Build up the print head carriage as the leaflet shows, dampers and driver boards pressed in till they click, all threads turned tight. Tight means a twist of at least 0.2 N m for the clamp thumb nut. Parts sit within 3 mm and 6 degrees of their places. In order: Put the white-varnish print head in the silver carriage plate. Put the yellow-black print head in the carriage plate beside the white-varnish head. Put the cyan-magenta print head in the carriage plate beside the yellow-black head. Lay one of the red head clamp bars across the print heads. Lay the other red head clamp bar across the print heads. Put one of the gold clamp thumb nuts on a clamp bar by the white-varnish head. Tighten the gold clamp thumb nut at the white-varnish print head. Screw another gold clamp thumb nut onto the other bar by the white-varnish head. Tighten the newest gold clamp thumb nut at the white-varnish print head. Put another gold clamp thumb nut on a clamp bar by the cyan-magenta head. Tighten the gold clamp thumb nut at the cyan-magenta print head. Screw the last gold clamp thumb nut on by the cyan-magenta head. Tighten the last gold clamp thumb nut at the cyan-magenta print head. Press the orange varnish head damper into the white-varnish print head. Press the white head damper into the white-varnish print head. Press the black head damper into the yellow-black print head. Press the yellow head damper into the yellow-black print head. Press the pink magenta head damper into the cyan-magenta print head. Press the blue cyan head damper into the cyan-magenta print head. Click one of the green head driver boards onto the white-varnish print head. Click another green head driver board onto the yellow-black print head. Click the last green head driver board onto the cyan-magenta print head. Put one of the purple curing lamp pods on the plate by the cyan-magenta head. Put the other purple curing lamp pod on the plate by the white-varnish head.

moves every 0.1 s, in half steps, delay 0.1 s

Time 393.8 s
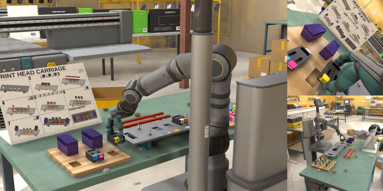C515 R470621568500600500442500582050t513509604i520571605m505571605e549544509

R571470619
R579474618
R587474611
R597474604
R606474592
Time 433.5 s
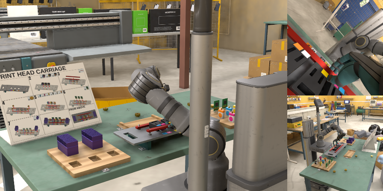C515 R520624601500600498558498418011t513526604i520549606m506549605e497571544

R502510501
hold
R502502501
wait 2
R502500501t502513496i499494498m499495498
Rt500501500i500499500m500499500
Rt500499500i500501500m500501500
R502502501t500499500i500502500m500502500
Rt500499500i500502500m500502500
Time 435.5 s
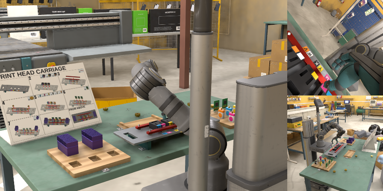C515 R521616597500600499573499432042t513512605i520566606m506566605e498566538

R503490430500390500500
R487496455499382502500
R468498489497378500500
R457500520498376499500
R453498539500378500500
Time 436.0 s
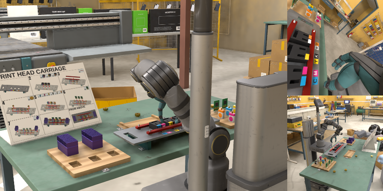C515 R518614588500600499600500500042t513512605i520566606m506566605e508557511

R453498549500378500500
R456498555502378501500
R458498556502376501500
R459498557502376501500e582464507
R458500559502376501500e586462525
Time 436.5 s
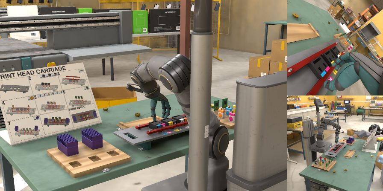C515 R510614597501600499566500575042t513512605i520566606m506566605e520551505

R459500561502376501500
R457502563500378503500
R458500566500380503500e565474577
R458500569500388503500e551480589
R463500569503398502500e540488596
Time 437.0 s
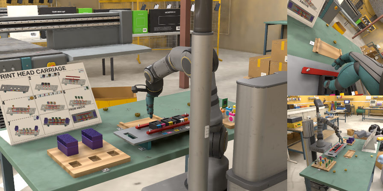C515 R501614609501600498489502599042t513512605i520566606m506566605e536544514

R467498563505416504500
R472498554505436504500
R481498536502460504500
R489498522
hold
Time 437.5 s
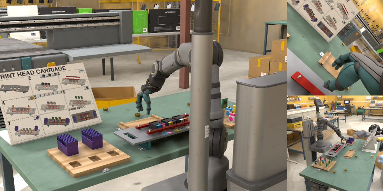C515 R495614619500600500443500582042t513512605i520566606m506566605e543543530

hold
hold
hold
B500498500
B500492500
B501484500
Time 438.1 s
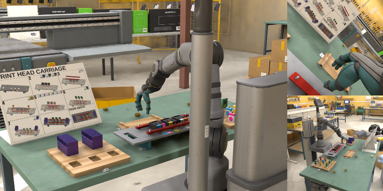C515 R495613620500600500442500581042t513512605i520566606m506566605e543543532

B501475500
B501466500
B501458500
B501451499
R502500501 B502445499
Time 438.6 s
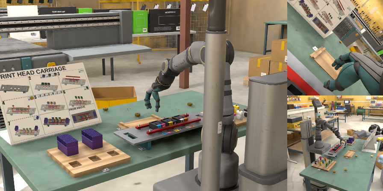C515 R506613628500600500442500582042t513512605i520566606m506566605e555543541

B502440500
B502435500
B502431500
B502429500
B502428499
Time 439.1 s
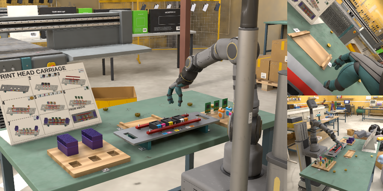C515 R533613648500600500442500582042t513512605i520566606m506566605e581543560

B502428499
B502429500
B502431500
B502434499
B502438499
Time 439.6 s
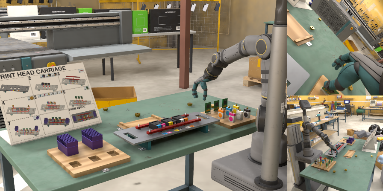C515 R563613671499600500442500582042t513512605i520566606m506566605e611543583

B502444500
B501450500
B501457500
B501465500
B501473500
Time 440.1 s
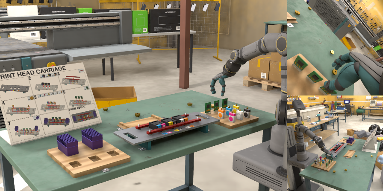C515 R586613688499600500442500582042t513512605i520566606m506566605e634543600

B501482500
B500490500
hold
hold
hold
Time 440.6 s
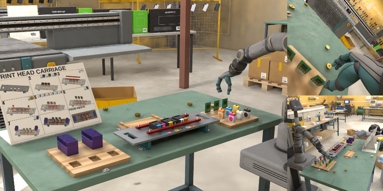C515 R593613693499600500442500582042t513512605i520566606m506566605e641543606

hold
R501498498
R501492488
R502488471
R501494448e466500432
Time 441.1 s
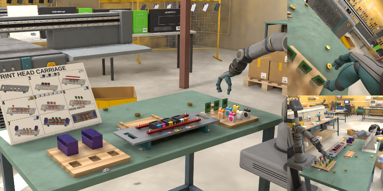C515 R593613692499600500442500582042t513512605i520566606m506566605e641543605

R497506438e456504422
R473520462
R444528501498500499500
R428522536
R425512556e569512637
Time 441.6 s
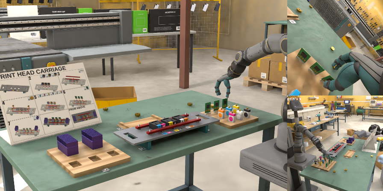C515 R589616685501600499443501582042t513512605i520566606m506566605e636543597

R427502567
R424504578
R417512593502500501500e497558643
R410518605e479578647
R406524612e463598648
